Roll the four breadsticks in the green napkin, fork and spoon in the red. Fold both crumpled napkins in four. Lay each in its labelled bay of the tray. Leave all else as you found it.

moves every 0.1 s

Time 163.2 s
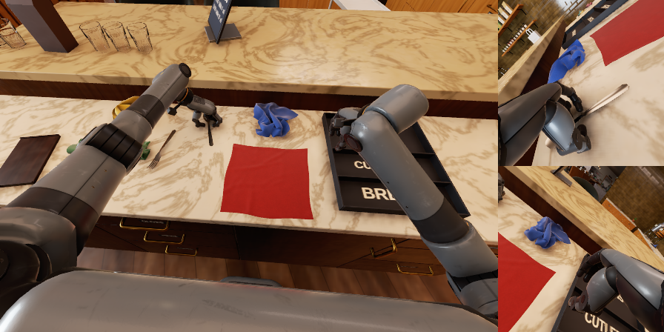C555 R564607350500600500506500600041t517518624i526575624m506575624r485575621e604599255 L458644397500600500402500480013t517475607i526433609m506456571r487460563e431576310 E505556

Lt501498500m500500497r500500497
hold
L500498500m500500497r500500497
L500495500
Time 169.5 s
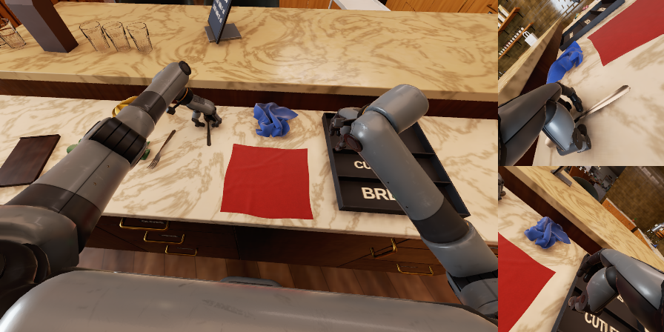C555 R564607350500600500506500600041t517518624i526575624m506575624r485575621e604599255 L458644397500600500401500484013t518474607i526434609m506456568r487459560e434573312 E505556

hold
Lm500500502
Lr500500501
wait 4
L501500500
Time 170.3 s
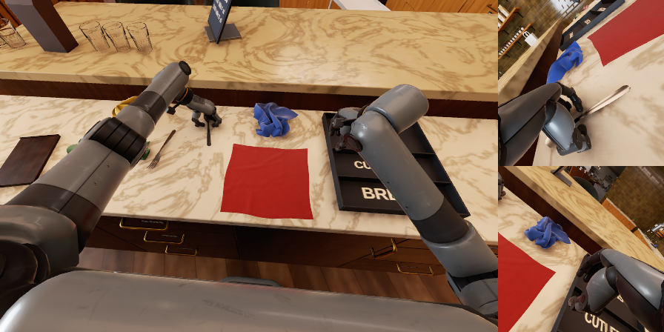C555 R564607350500600500506500600041t517518624i526575624m506575624r485575621e604599255 L458644397500600500401500484013t518474607i526434609m506456570r487459562e434573312 E505556

L501499500
L500498500
L500496500
L500495500t500497499i500506498
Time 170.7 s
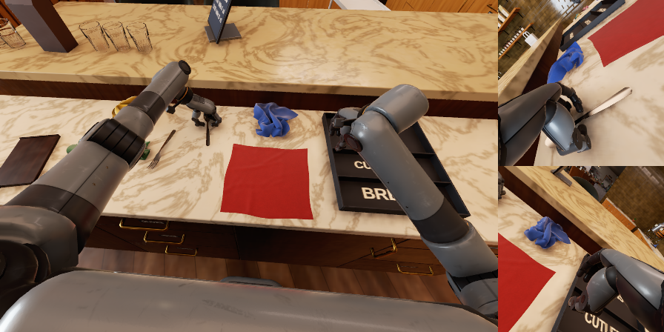C555 R564607350500600500506500600041t517518624i526575624m506575624r485575621e604599255 L458643397500600500401500484012t517474607i526435608m506456570r487459562e433574311 E505556

L500495500t500496499
L500495500t500495499m500500499
L500496499t501495499i500503500r500500499
L500497499t500498501i500502502m500500505r500501505
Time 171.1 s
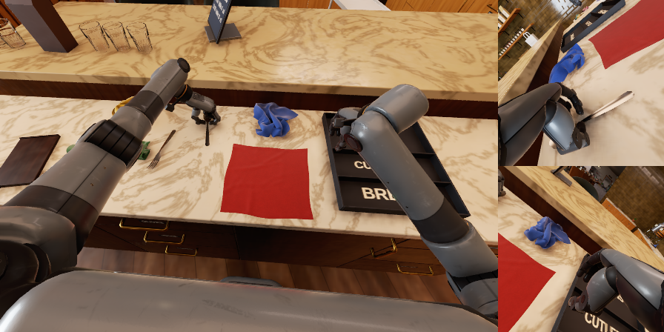C555 R564607350500600500506500600041t517518624i526575624m506575624r485575621e604599255 L458641397500600500401500484004t518469606i525441607m506456569r487459562e431574311 E505556

L500498500t500498501i500502502
Lt499498501i499503501m500500505
Lt500496500i500504500
Lt500496500i500505500
